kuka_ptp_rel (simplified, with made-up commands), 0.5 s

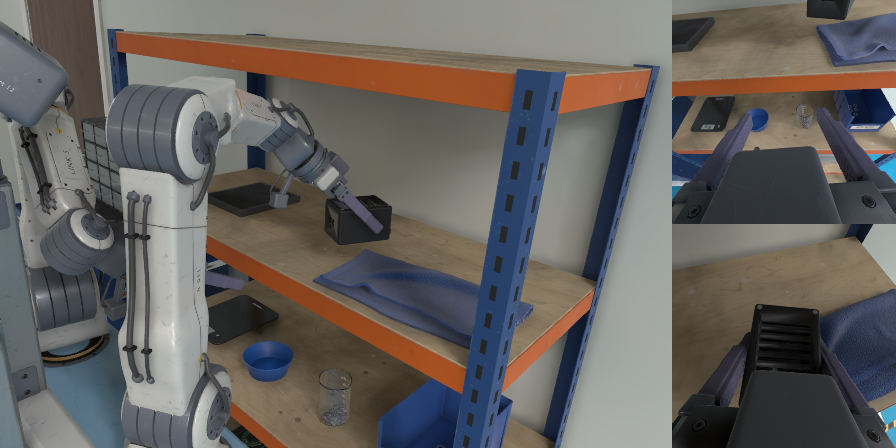R joints -29 -5 109 -45 53 73, 703 -112 92, 66 -29 -70, -40 -92 0, 70. L joints -100 -11 140 -58 82 130, 453 -17 24, 87 7 -49, 8 -100 0, 80. Torso joints 791. Camera 22 -665 410, 69 63 -36, 69 -72 5

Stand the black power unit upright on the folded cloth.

R: PTP_REL {A1 14.51, A2 -0.09, A3 2.94, A4 -1.46, A5 -1.57, A6 2.53}
R: GRIP(59.9)
